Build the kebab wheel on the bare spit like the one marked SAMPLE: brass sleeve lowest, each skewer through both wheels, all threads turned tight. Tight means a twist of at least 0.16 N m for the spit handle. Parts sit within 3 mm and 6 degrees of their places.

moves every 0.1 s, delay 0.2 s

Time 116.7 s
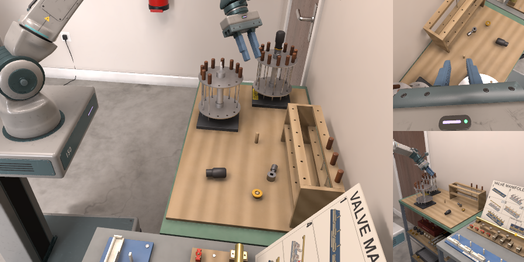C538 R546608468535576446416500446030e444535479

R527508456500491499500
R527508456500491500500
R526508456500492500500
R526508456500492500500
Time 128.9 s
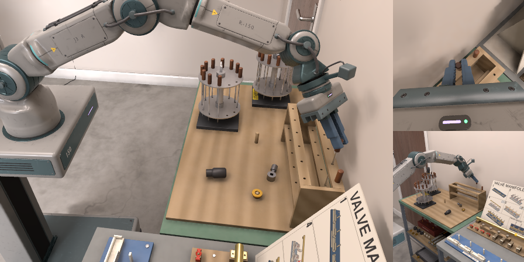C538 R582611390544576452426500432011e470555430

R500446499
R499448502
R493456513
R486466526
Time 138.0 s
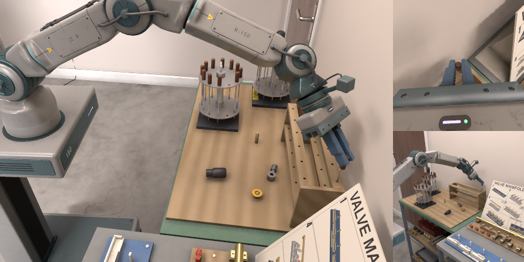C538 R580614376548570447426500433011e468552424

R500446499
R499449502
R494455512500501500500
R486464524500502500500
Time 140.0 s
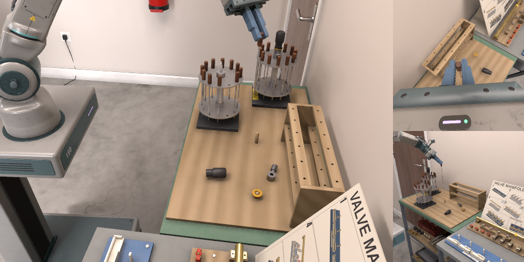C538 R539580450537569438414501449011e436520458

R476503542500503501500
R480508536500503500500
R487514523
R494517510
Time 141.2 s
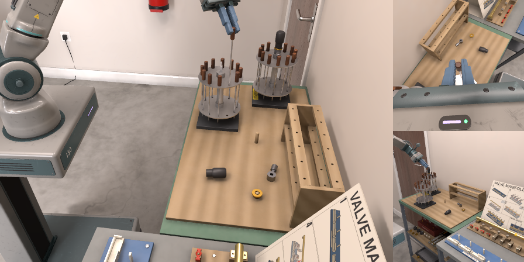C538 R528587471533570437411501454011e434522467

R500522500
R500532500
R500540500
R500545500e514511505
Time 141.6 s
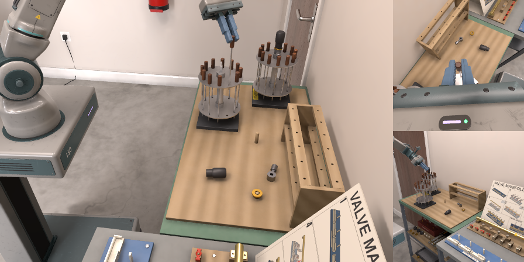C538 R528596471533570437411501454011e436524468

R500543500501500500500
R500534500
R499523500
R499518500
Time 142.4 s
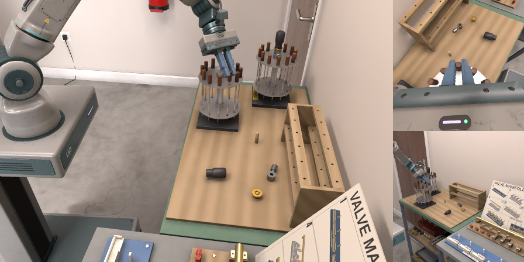C538 R528621471533571437411501454011e444531473

hold
hold
hold
R500500500500500500510
R500500500500500500508
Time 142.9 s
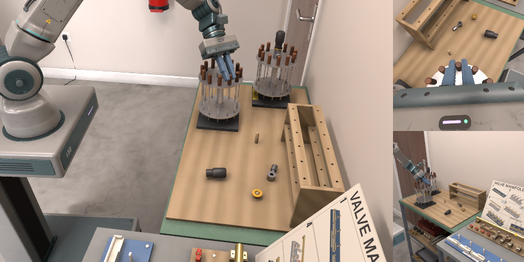C538 R528623471533571437411501454011e444532473

hold
hold
R500498499
R500487500
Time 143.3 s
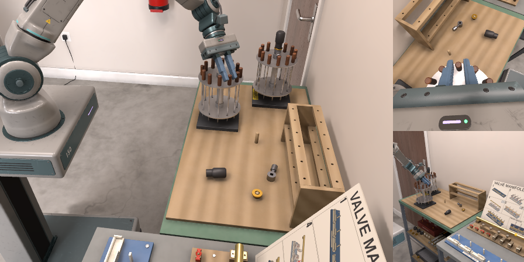C538 R528623471533571437411501454019e444532473

R500474500
R502465497501497500500
R504465493501494501511
R506481487501489502500
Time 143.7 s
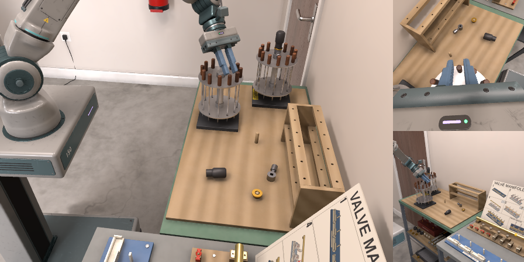C538 R528614471534571438412501453019e441528471

R508500484502485503500
R509512482502483503500
R509515481502483503500
R508516482502483504500
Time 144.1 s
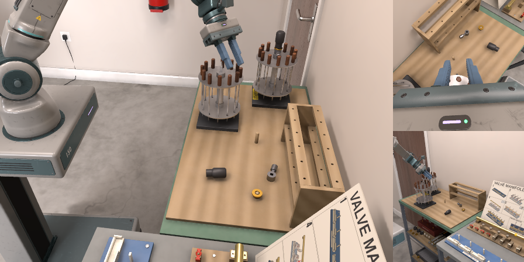C538 R531611464543574448423500436030e437523463

R508517482502483504500
R508517481502483504500
R508517481501483504500
R507517482501483504500
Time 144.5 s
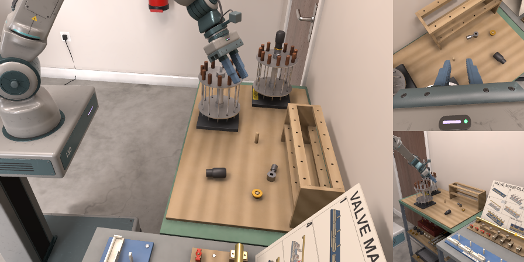C538 R535618456550578462442497419030e438521456

R507517482501483504500
R507516482501483504500
R508516481500483504500
R508517481500483504500
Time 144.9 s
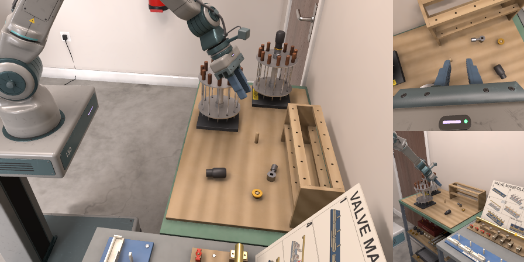C538 R537626449553581476464495407030e440521449

R507518481500483504500
R507517481499483504500
R506517481499483504500
R506517482499483504500
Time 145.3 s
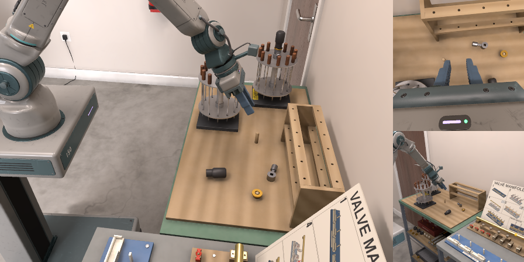C538 R541633440553584488489493401030e445524437

R507517481499482504500
R507516481498482504500
R506516480498483503500
R506517481498483503500
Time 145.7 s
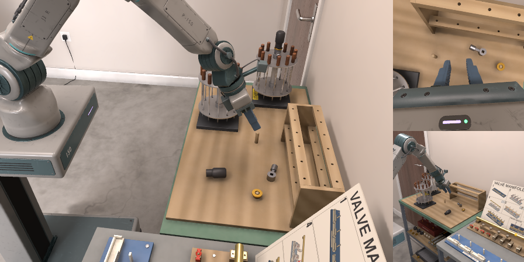C538 R543640432549587499516491402030e450531418

R506517481498483503500e505530453
R506517480497483503500
R506516480497483503500
R506516481497483503500
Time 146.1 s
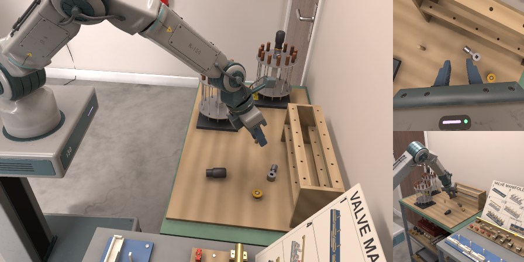C538 R546648424544590508540488409030e452543399

R506517481497483502500
R506517481497484502500
R505515482497485502500
R504513485497487502500
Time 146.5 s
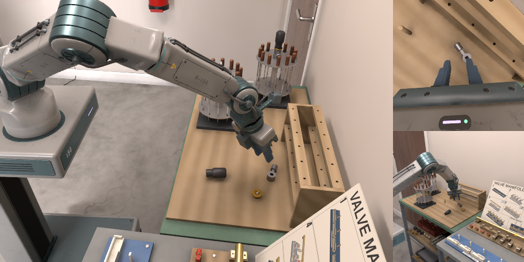C538 R548655416538592514561486422030e453557386

R504510487498490501500
R503505494499494500500
R500502498
hold
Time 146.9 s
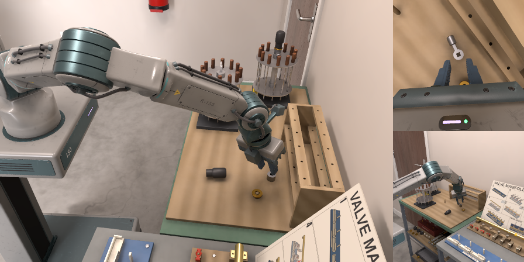C538 R550659410533593516573486433030e454565381

hold
R503507501
R505514502
R505516503
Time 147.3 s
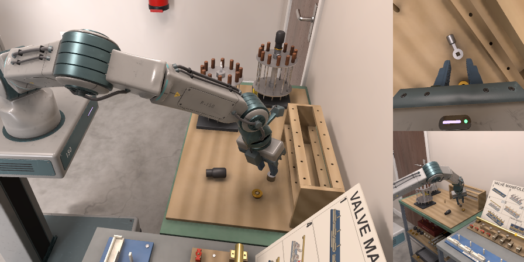C538 R550660410534593516573485433030e454566382

R505514503
R505512503
R504512503
R502507501
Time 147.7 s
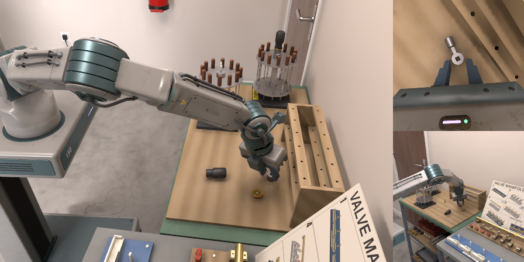C538 R552667412534593516573486433030e458570383

hold
hold
R500500500500500500470
hold
hold
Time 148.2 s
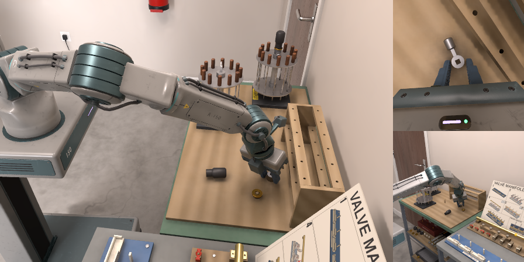C538 R553668412534593516573485433030e458571383

hold
hold
hold
hold
hold
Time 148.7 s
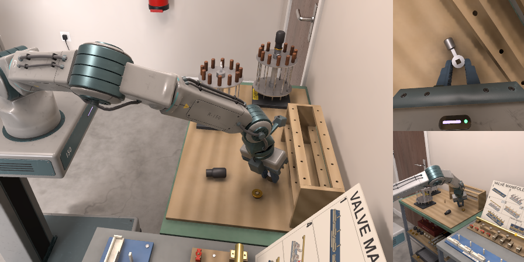C538 R553668412534593516573486433023e458571383

R496488497e494493495
R491474494e487483492
R489458493e481474492
R489451496500501500500
R492452502501505500500
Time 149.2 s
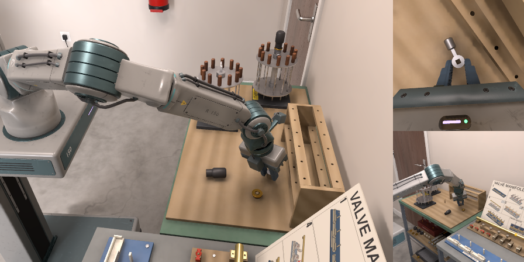C538 R550658410534593516572485433023e454565381

R494459509501511501500
R496470514501515501500
R496479517500517500500
R496485517501518500500
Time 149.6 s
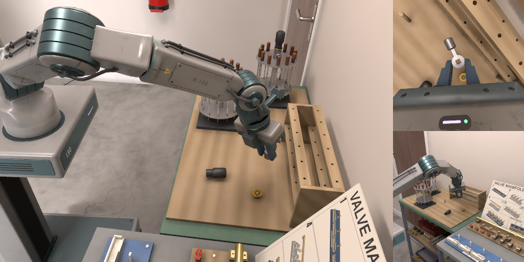C538 R547642412535593513565486425023e448551386

R495486516501518501500
R495488516501518501500
R495490516501518500500e499482525
R495491517501518500500e500484525
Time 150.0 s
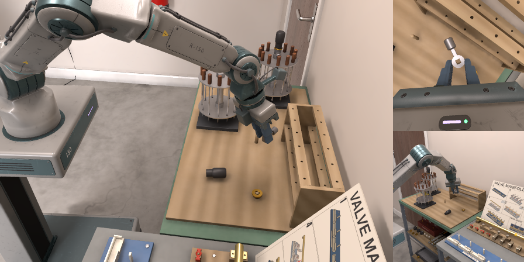C538 R546636419537593505543488410023e448540397

R495491516501518500500e500485526
R494492517500518500500e500487527
R494492516500518501500e500489526
R494492516501519500500
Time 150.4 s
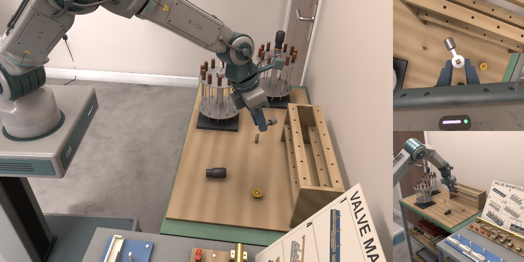C538 R544632426537593496517489402023e448534408

R495492517501519500500
R494492517501518500500
R494492516501518500500
R494492516501518500500
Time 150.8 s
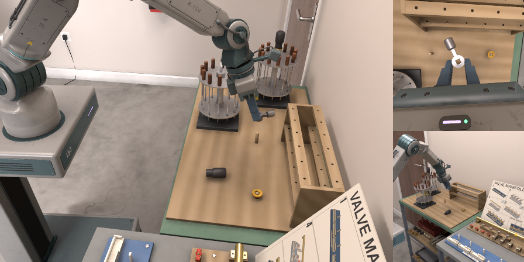C538 R541628433534593487490490401023e448530419

R494492517501518500500
R494493517501518499500
R494493517501518499500
R494492517501518500500
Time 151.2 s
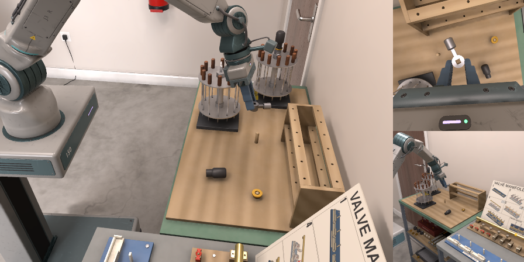C538 R539625440530593480463492407023e448528428

R494492517500518500500
R493492517500518499500e502501514
R493492517501518499500
R494492516501518499500
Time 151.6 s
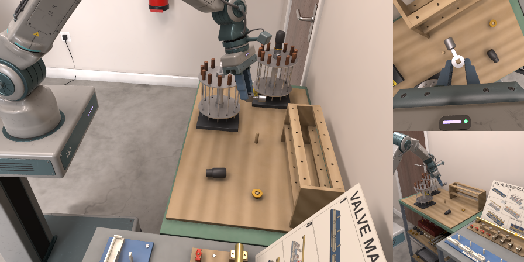C538 R536622448524593473440493421023e449528435

R494492517501518500500
R494492518500518500500
R493492517500518499500
R493493517500518499500
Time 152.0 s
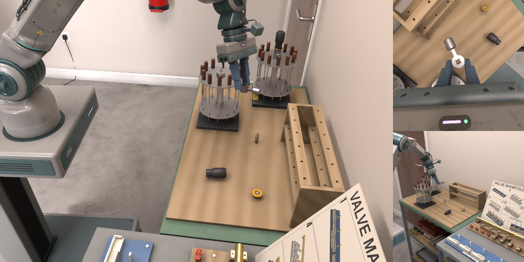C538 R534619455518593469421495440023e450529441

R493493517500518499500
R494493517501519499500
R494492518501518499500
R493492518500518499500
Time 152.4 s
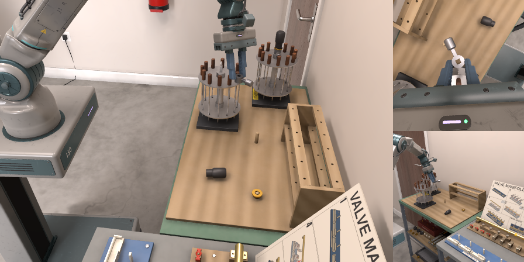C538 R531616463510593465407496463023e451530447

R493492518500518499500
R493492518500518499500
R493492517500518499500
R494493517500518499500
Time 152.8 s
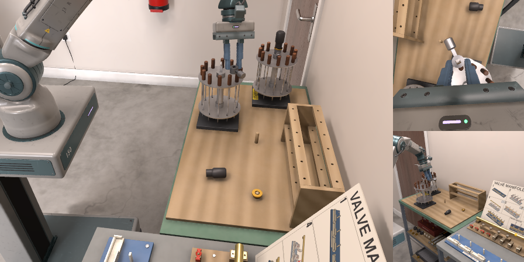C538 R528612471502594465401498490023e452532453

R494493518500518499500e506508509
R493493518500518500500
R493493517500518500500
R493495518500518499500
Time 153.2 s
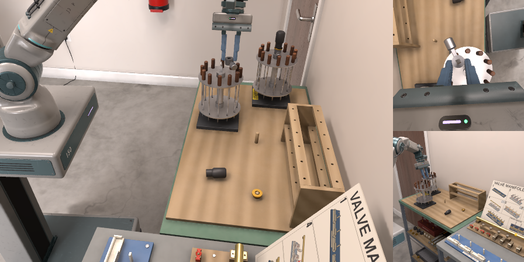C538 R525609478494594465401500517023e454535457

R494500518499517499500
R496509513499513499500
R497515508500508500500
R498512503
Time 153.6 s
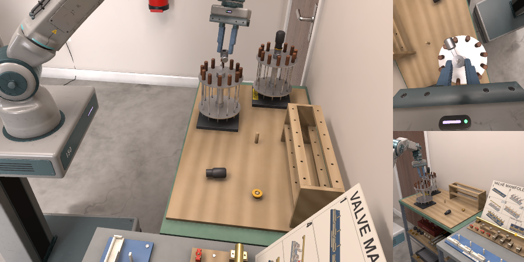C538 R523608486486594468409501542023e456538462

R500504501500501500500
hold
hold
R500503499501501500500
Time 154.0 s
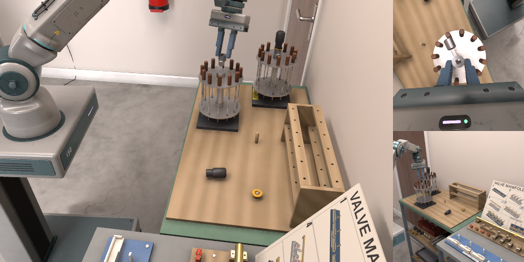C538 R522613487485594468411501547023e457540463

R499507499501503500500
R500509499
R500510500
R500512500
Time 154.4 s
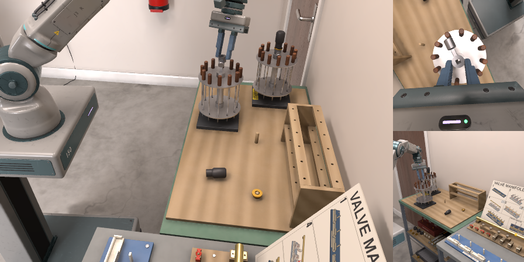C538 R522615487484594470413501549023e457540462

R500513500
R501514500
R501512500
R501506500
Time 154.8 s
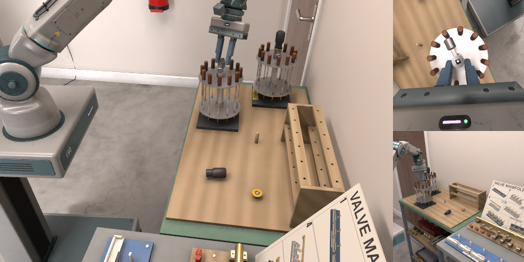C538 R522620487484594470413500549023e458542463

hold
hold
R501500500501500499515
hold
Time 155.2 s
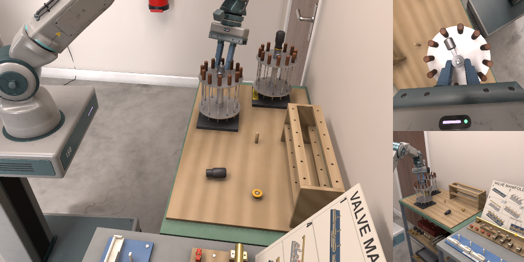C538 R522622487483594470413500549023e458542463

hold
hold
R500498500
R502488503499500501500
R505476507
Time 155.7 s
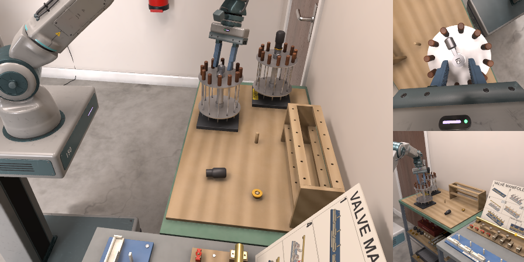C538 R522622487484594470413501549038e458542463

R507463511
R509459508500499500508
R510475488500497500500e502499493
R511498466501495500500e501492479
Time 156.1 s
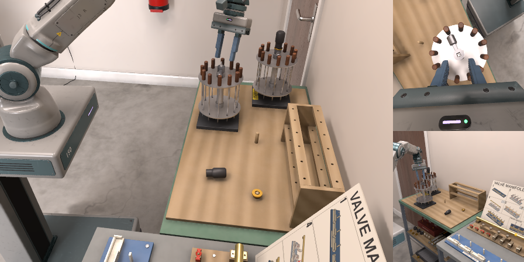C538 R525610490484594470413500549038e458543466

R510513453501494499500e499488472
R509519452501493499500e498489473
R508521453501493499500
R508521452501494499500
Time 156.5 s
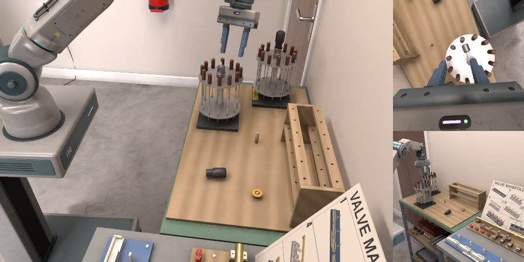C538 R529610476487594469409501542046e458539456

R508521452501494500500
R508521453501493500500
R508521454501493499500
R508521453502494499500
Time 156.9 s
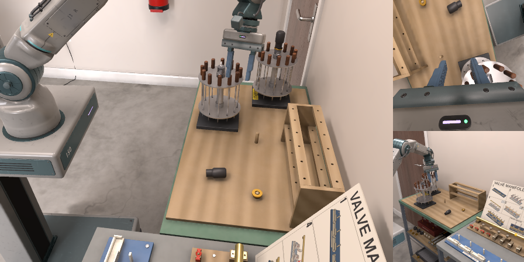C538 R532619456490595470406500533046e458537446

R508521453502494499500e504504473
R508522453501494500500
R508521453501493500500
R508521453501493499500
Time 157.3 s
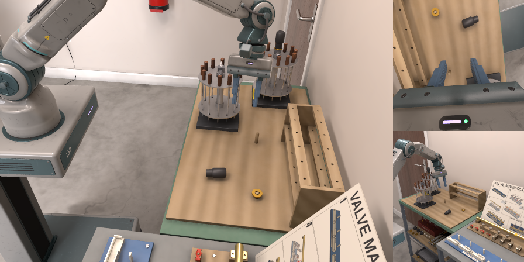C538 R535628435493595471403500524046e460539435

R508521453501494499500
R507522453501494500500
R508524455501494500500e506515473
R507528458501494499500
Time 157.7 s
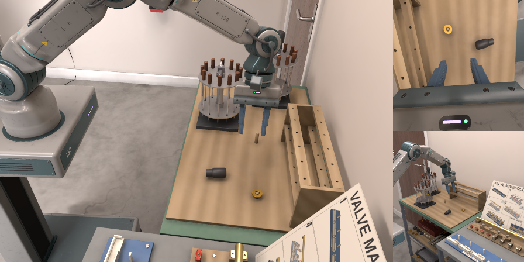C538 R539638415496596472401500514046e462543425

R506535466501495499500
R504540477
R502535488500499500500
R501525495500499500500
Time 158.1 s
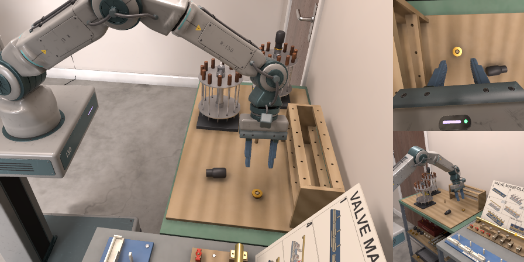C538 R541654398499596473400500506046e466552416

R500512498
R500505500
hold
hold
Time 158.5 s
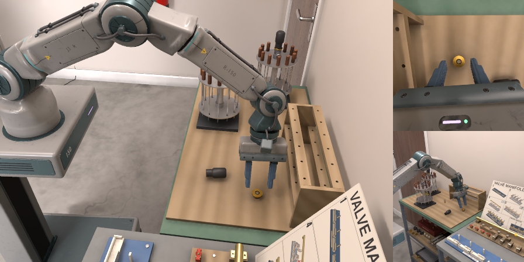C538 R541660396499596473400500505046e468556416

R500507500
R500514500
R500517500
R500514500
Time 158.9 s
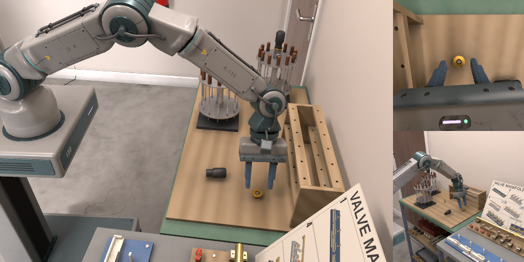C538 R541664397499596473400500505046e469558416

R500508500
hold
hold
R499500500500500500460
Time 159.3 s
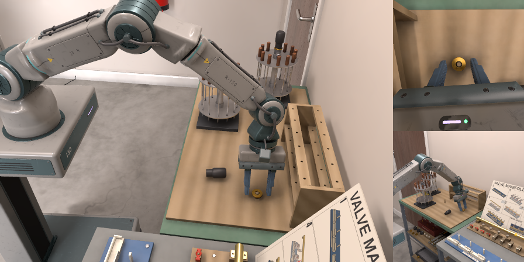C538 R542667397499596473400500505046e470560416

R499500500500500500460
R500500499500500500465
hold
R500500500
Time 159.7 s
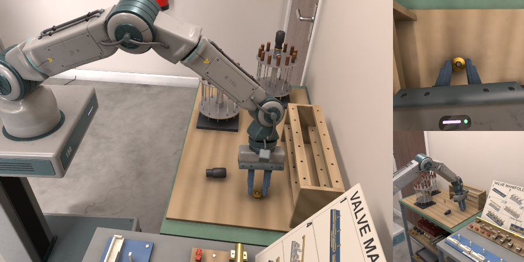C538 R541667397499596473400500505026e470560416

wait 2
R500487500
R501472500e492486497
R500457500e488479497
R500450502e486475501
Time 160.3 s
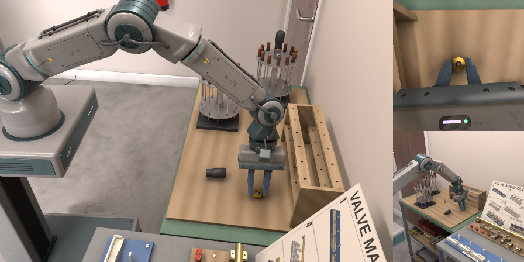C538 R542662397499596473400500505026e468557416

R498447509e485473505
R496450516
R494456526
R492463535
